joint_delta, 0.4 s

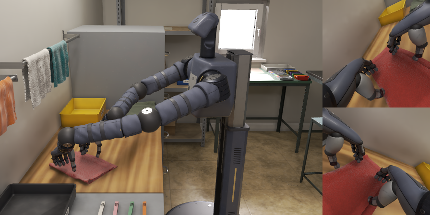R joints 69 -8 -85 63 28 -83 102, 615 125 48, 11 14 -98, 91 -41 4, 57, tips 15 11 124, 21 82 125, 4 83 125, -13 83 122, -27 85 109. L joints 73 25 -76 30 116 -65 -60, 696 221 47, -12 -13 -98, -56 83 -4, 57, tips 15 -11 124, 21 -82 125, 4 -83 125, -12 -83 121, -27 -85 110. Torso joints 672. Base. Camera 480 1458 731, -13 -93 -33, -99 14 1

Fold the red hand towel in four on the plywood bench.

R478494491477482524508499t500500500i500500500m500500500r500500500l500500500 L484471513440501499457499t500500500i500500500m500499500r500500500 B500500500
